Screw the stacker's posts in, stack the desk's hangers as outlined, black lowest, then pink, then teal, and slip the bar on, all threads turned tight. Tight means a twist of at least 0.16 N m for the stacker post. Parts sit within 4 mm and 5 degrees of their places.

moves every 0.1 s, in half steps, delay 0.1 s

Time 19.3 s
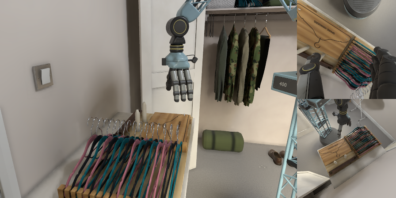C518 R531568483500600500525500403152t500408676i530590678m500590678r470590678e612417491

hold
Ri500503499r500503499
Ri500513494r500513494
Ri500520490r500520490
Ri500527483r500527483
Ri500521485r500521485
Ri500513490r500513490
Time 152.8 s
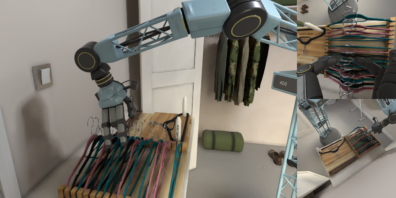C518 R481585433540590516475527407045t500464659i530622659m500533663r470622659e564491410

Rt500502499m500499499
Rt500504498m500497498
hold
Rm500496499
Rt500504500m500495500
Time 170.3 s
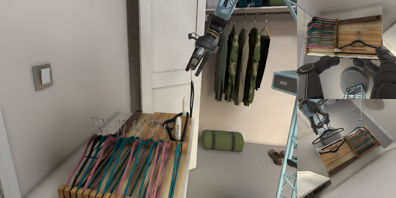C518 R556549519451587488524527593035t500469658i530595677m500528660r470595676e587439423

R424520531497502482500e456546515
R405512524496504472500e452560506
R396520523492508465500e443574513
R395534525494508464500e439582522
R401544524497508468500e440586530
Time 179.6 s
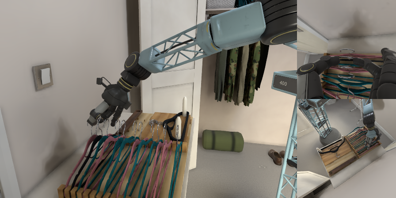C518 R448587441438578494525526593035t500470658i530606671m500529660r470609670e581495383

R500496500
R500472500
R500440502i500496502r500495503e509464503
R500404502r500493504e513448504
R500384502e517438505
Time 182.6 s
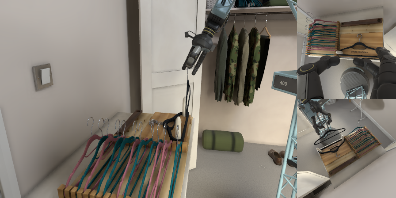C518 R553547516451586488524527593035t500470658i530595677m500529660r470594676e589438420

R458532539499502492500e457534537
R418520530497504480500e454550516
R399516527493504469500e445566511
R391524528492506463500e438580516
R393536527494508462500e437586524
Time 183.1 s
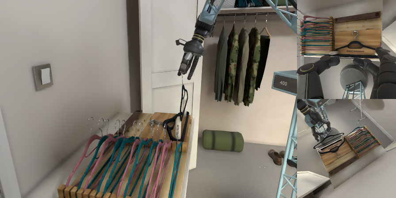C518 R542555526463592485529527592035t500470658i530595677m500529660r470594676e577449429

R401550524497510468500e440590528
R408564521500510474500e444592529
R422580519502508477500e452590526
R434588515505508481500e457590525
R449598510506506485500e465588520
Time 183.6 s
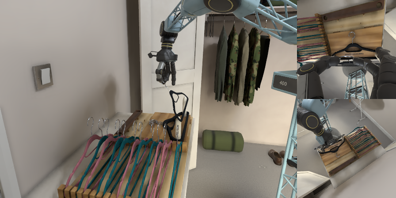C518 R518570533491598484544518588035t500470658i530595677m500529660r470594676e561473437

R461604508504504487500e469586521
R475608506505504491500e474584514
R485610505503504493500e480578511
R490608500503502495500e485572507
R492602501506502497500e488566504
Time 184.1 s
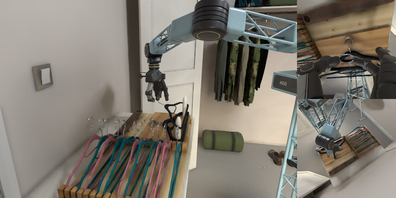C518 R509598535504599488549509587035t500470658i530595677m500528660r470594676e553496443

R492590501505502495500e492558503
R494578501507502493500e494558501
R494562501505500493500e496552501
R496550499505500493500
R498528500
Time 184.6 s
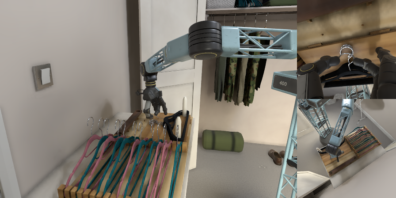C518 R507621536510599492550502586035t500470658i530595677m500528660r470594676e550513444

hold
hold
Rt500508496m500491497
hold
hold
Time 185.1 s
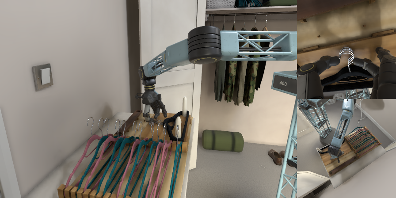C518 R507624536512599494550500586035t500470658i530595677m500528660r470594676e550516444

Rt500504498m500495499
R500500500t500499500m500499500
Rm500501500
Rt500499500
Rt500498500m500502500
Ri500502499m500502500r500502499
Rt500495500i500509496m500504500r500509496
Ri500517491r500515492
Ri500517490r500517490
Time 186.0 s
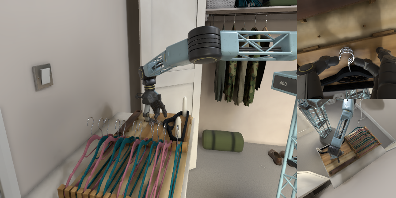C518 R506624536511599493550500586040t500467658i530598675m500531660r470597675e550515444

Ri500514491r500515490
Ri500511492r500512492
Ri500510492r500509494
R500484500t500498501i500507494m500502501r500507494
R500456500i500504496
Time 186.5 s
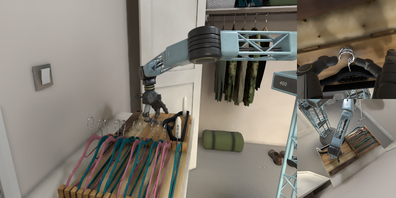C518 R506624536511599493550500586045t500464658i530620661m500533660r470620661e550515444

R501424492500498502500t500496504m500504504r500502498e505452483
R504400477501498504500i500502498r500503497e512438462
R510394450501498508500i500505496m500503504r500503497e522426434
R515406415502494514500m500501502r500505496e537416401
R519420390503492520500i500502498r500503497e551416378
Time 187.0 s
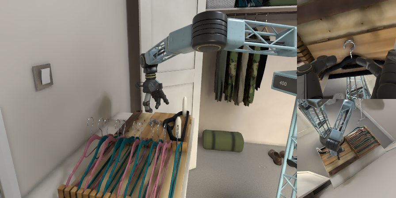C518 R507605531508600494549501587054t500460662i530622659m500538665r470620661e553502436

R521430379502492522500e563420374
R521434377502494522500t500500501r500505496e572426379
R521438377502494522500r500505496e580430384
R522440375501494520500e588434391
R523442377501494520500r500503497e593438400
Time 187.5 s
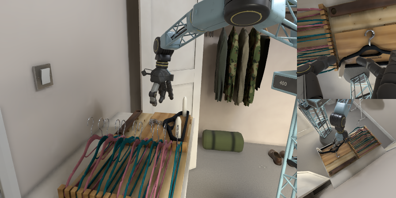C518 R512586500487599496543509590055t500460664i530624657m500538666r470622660e570481404

R521450381499494520500t500500499e598444407
R520460383500494522500e599454413
R519470381500494522500e604464416
R521478377500496522500e607472422
R522490375499496520500e609484424
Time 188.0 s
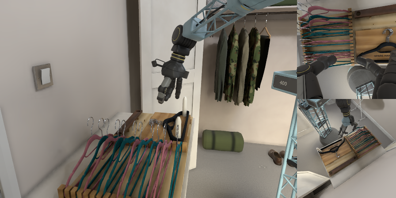C518 R517574468468595496535516592055t500460663i530624657m500538666r470624657e597467379

R522500375498496523500e610496426
R520508375498496523500e610508428
R521512379498496523500e607518434
R519514392497496521500e598524442
R515514419499498516500e576524457
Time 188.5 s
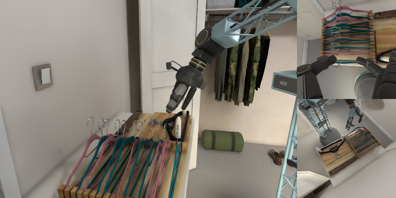C518 R522573435450586493528523593055t500460663i530624657m500538666r470625657e626467359

R509508446498498511500e550518472
R504504473
R501502492
R500500500500500500500
R500500500
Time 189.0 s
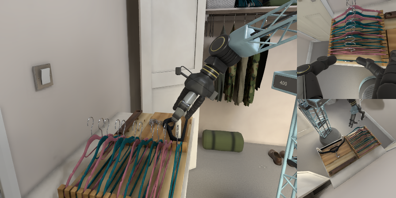C518 R524575422443581492525527593055t500460663i530624657m500538666r470625657e638471353

hold
hold
R498502502
R488516504t500501500m500498500
R479532505t500503500i500497503m500495499r500496503
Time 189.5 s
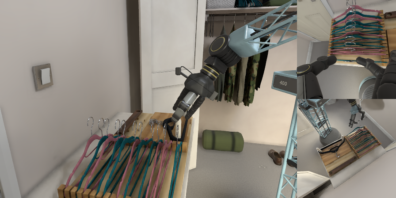C518 R524575422443581492525526593055t500460663i530624657m500538666r470625657e638471353

R471544507t500503496i500500499m500497496r500501500
R471544507t500501500i500499500m500498500r500500501e461544498
R473540506t500499499i500501499m500502499r500502498e465544498
R479532505t500502497m500498497
R488518504t500506496m500494496
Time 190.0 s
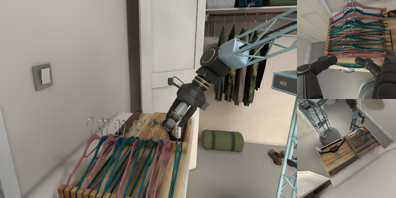C518 R517586423443582492525526593049t500462661i530620661m500535664r470624657e629480352

Rt500504498m500497498
R500500500t500503499i500503497m500497499
Rt500501500m500496500
Rt500501500
Rt500504501m500497500
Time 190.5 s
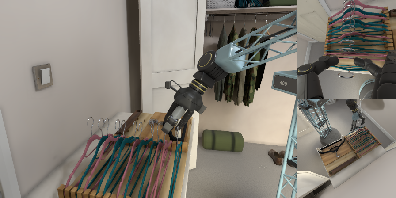C518 R515588424443581492525526593039t500467657i530622660m500529660r470619662e627482352

Rt500503500i500503497m500498499r500505496
Rt500505499i500500499m500495498r500502498
Rt500506498i500496503m500492496r500497502
Ri500494505m500491496r500493505
Rt500506497i500495504m500490495r500494505
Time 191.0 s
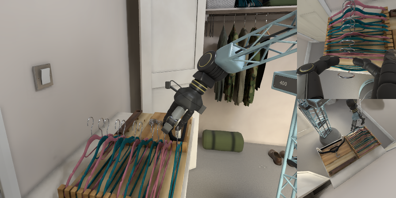C518 R515588424443581492525526593035t500469658i530617664m500528660r470617663e627482352

Rt500507497i500496503m500489495r500497502
Ri500496503
Rr500499501
Rr500496502
Ri500498501
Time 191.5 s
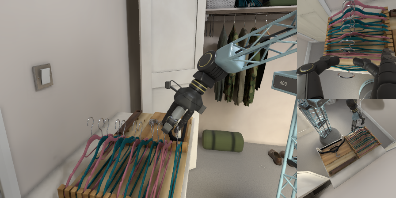C518 R515588424443581492525527593035t500469658i530610669m500528660r470609669e627482352

R500494500
R500470500r500495503
R500440502i500497502m500489496r500494503e518454509
R498408502e529430516
R498386500e536414525
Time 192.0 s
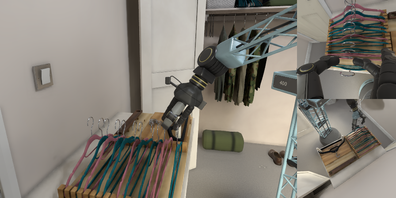C518 R515582424442581492524526593035t500469658i530607671m500527660r470602673e628477353

R498372502i500499500r500496502e543406529
R502372512e542412534
R509390545e519422542
R517416582500500498500i500496502r500498501e491434546
R526452613e460448553
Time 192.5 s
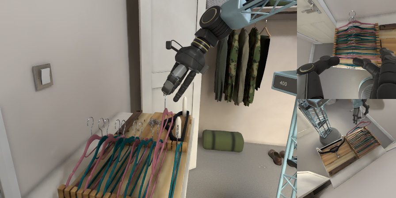C518 R516551427443581492525526593035t500469658i530604672m500527661r470596676e638455361

R531484629497498496500i500495502r500499500e436460557
R532498637499498496500e421468565
R533500639499498496500i500496501r500499500e418470572
R536500634499500496500i500496502e419472576
R535500630499500496500e420476580
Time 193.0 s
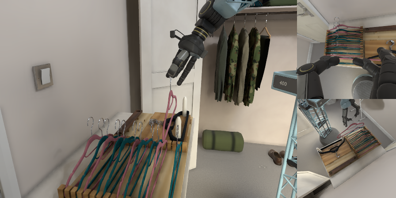C518 R524545460445583490524527593035t500469658i530597675m500527661r470595676e622444378

R545500626499500494500e429476585
R561500624499500492500e437476587
R583498612499498492500e453472583
R597500598499498492500e464472579
R592508591499498492500e462478581
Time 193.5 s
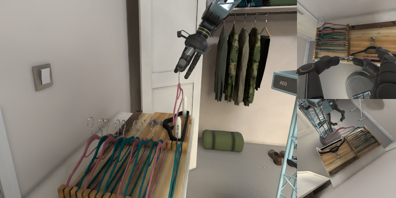C518 R539545493449585489524527593035t500469658i530595677m500527661r470594677e604437400

R578518593e453488587
R553530591501500494500e444500590
R534536584e441510588
R505534570e445520576
R469524558500500498500e452528552
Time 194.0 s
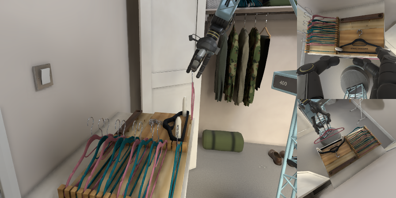C518 R557551516452587487524527593035t500469658i530594677m500527661r470594677e592434424

R434514541498502490500e454542526
R408512531496504474500e446558507
R395518525494506464500e438574506
R393528525494508462500e432586517
R399542524495508466500e433590523
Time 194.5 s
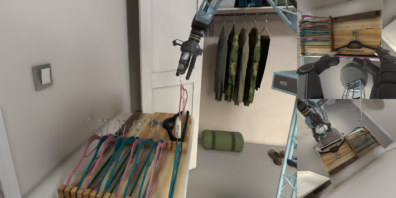C518 R540556528467593485531526592035t500469658i530594677m500527661r470594677e577447432

R405556524498510472500e437592526
R414570520500510476500e444594527
R426582518503508479500e451592524
R441592514503506483500e459590521
R455600511506506487500e464588518
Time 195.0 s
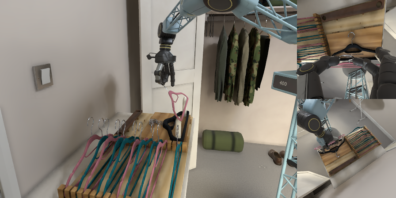C518 R517572534493599485544517588035t500469658i530594677m500527661r470594677e561472439

R467606507504504489500e470584515
R478608504505504491500e475580510
R486608502505502493500e481574507
R490602502505502495500e485572505
R492592501505502495500e488562504
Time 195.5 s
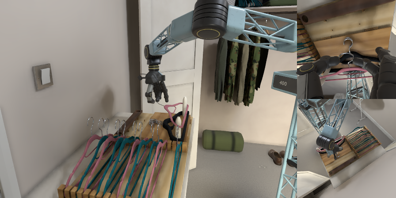C518 R509600536504599488549508587034t500469658i530594677m500527661r470594677e553495444

R492582501505502495500e490560504
R494570501505500493500e493554505
R496558501505500493500e494550503
R496538501503500495500
R498518500
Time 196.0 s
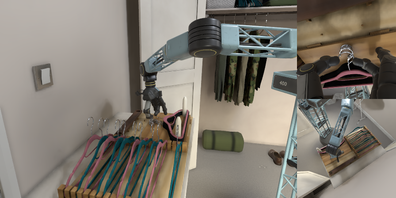C518 R507621536511599492550501587034t500469658i530594677m500527660r470594677e550511446

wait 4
Rt500506497m500493497
Rt500502499m500498499
Rt500499500m500501500
hold
Rt500498500m500501500
Rt500498500m500502500
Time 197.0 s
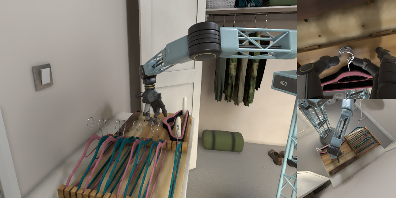C518 R507623536511599493550500587035t500469658i530594677m500527660r470594677e550512446

Rt500496500m500504500
Rt500496500i500513493m500506500r500513494
Ri500517491r500517491
Rt500499500i500517490r500517490
R500494500t500499500i500516489m500502500r500515490
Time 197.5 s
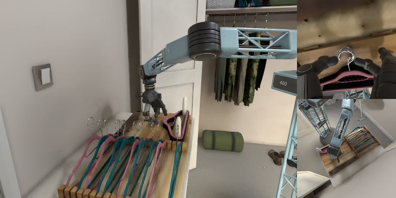C518 R507623536511599493550501587045t500465658i530605671m500533660r470605672e550512446

R500472500i500513490r500514489
R500444500t500498502i500509492m500502502
R500414500i500505495r500505496e508454485
R502392498t500497503m500502503r500503497e510442484
R502382486500490500500m500502503r500505496e514432475
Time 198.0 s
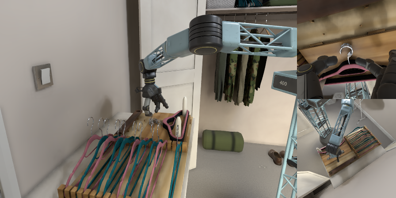C518 R506612536511599493550501587049t500463660i530623658m500536662r470620661e551506444

R502384473498476502500e519428467
R502412449497454507500e526430447
R502442427495436509500e531432438
R504460410492422511500e536434435
R503464404489416510500e538432445
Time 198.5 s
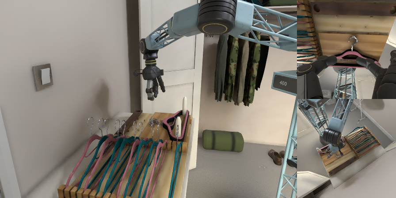C518 R507588526508600494521504598053t500461662i530624657m500538665r470625657e557487433

R503466404487414508500e539434453
R503466404487414506500e537436464
R503466404485414505500e536442470
R501464405484416503500e535448476
R503466404484416501500e533454478
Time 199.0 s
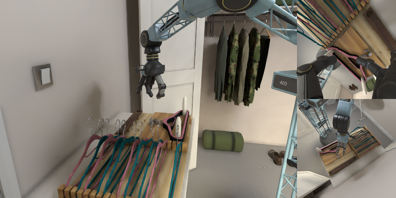C518 R508578501506599488446513583053t500461662i530624657m500538665r470625657e567470421

R500466403486416498500e531458479
R500466403486414498500e531462479
R500466403486414498500e531468477
R503468404487416496500e531472477
R502470402487418496500e528474475
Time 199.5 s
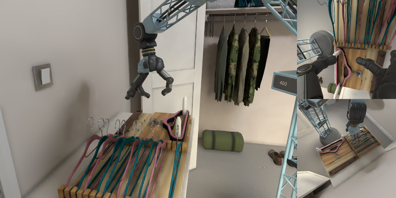C518 R508569475518597484404520518053t500461662i530624657m500538665r470625657e576459414

R505480404487420494500e524482476
R507492404487422494500e520490474
R511508405486424490500e516502473
R515518406488428488500e511510470
R518530408490432485500e507520466
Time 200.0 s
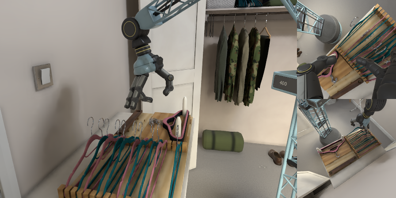C518 R510565450532594492419523446053t500461662i530624657m500538665r470625657e583455407

R518534410491436483500e504528463
R517534420493442485500e504530465
R515530433496452486500e505528467
R513520453498466490500
R507514468499478494500
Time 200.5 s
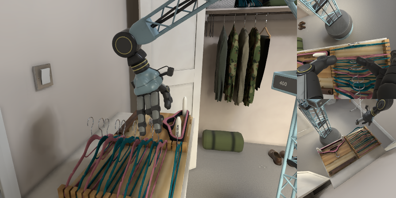C518 R515573428545589507464526410053t500461662i530624657m500538665r470625657e584461398

R504508485499488496500
R501502494
hold
R500498500500500500500
hold
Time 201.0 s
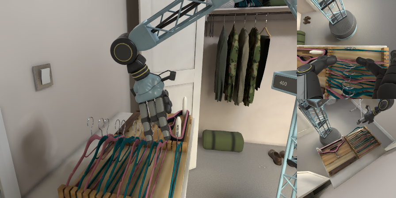C518 R516575424547587513476527407053t500461662i530624657m500538665r470625657e585463395

hold
R500500500
hold
R498502500t500500499m500499498
R488516504
R479532507t500502497m500498498
R473542508t500502498i500500501m500498500r500499500
R471544507t500504499i500497503m500495500r500496503e471544507
R473538506t500501498i500500501m500498497r500501499e475542506
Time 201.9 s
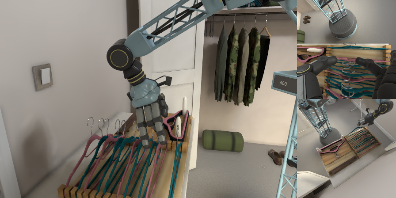C518 R512581425548587513476527407050t500462660i530625657m500536663r470624657e581468397

R479532507t500500502i500499501m500498499r500501500
R488518504t500499500i500502499m500502499r500502498
R496506503t500503499m500499499
R500500500t500504498m500497499
Rt500504499
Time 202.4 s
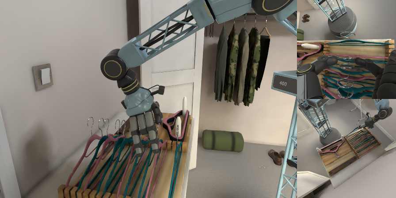C518 R507587426548587513476527407046t500464659i530625657m500533661r470624657e576475398

Rm500495500
Rt500505500m500495500
Rt500503499i500500499m500496498r500499501
Rt500506498i500497502m500494497r500497503
Rt500507498i500493505m500490496r500493506
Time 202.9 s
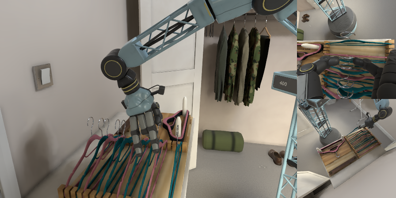C518 R507587426547587513476527407036t500469658i530623659m500528660r470624657e576475398

Ri500493505r500492506
Ri500495503m500490496r500492506
Rt500507497i500498501r500492506
Ri500501499r500492505
Ri500503498r500492505
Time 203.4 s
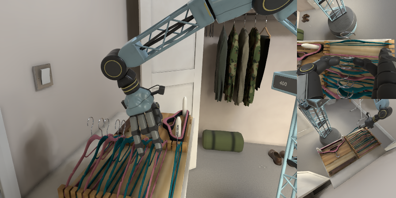C518 R507587426547587513476527407035t500469658i530606672m500528660r470614665e576475398

Rr500492505
Ri500504497r500493504
R500496500r500493504
R500472500r500493504
R500440500
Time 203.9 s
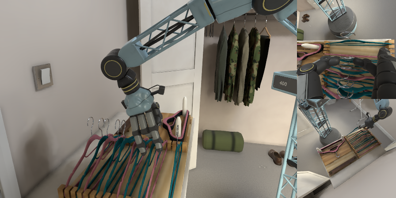C518 R507587426547587513476527407035t500469658i530603673m500528660r470602672e576475398

R502406502r500494503e523450504
R503386504e527444506
R503374508e528438512
R507376521e527438518
R515394556e523440527
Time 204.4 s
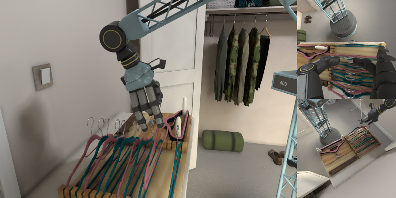C518 R508563427547587512476526407035t500469658i530602674m500528660r470595676e582462400

R525420591e518444536
R529452619e511454541
R533480630e503466542
R534496634e495474543
R534500634e491480544
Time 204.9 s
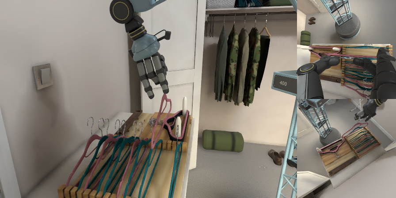C518 R514545451547587512475526407035t500469658i530602674m500528660r470594676e587448409

R536500636502504500500e488484549
R538500632502514500500e484488551
R535500604502538500500e478498552
R534500572502564500500e474504551
R532500549502580500500e477506548
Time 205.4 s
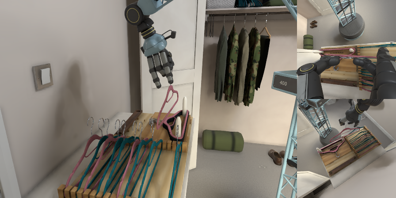C518 R524545484549587506463526411035t500469658i530602674m500528660r470594676e583444423

R535500543500588500500e481500548
R537500541498590500500e489496546
R537498541498592500500e495488543
R537498539500590500500e502484536
R538498536500590500500e507480531
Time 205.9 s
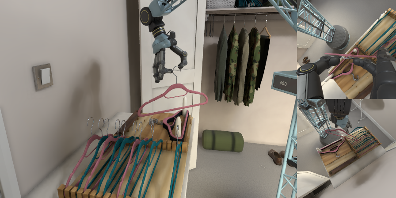C518 R533545494538587470411527464035t500469658i530602674m500528660r470594676e579443435

R538500536498590500500e512480524
R538498536498590500500e517478518
R538498536500590500500e520476509
R540498534500590500500e524474498
R540498532500590500500e525474490
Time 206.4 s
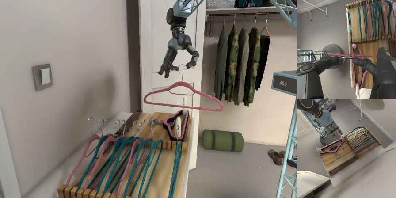C518 R542545504503587451413527542035t500469658i530602674m500528660r470594676e583438440

R540500532500590500500e527478479
R538500532500590500500e527482469
R537500528500588500500e528486459
R537498528500586500500e524492449
R535502529502582500500e517502443
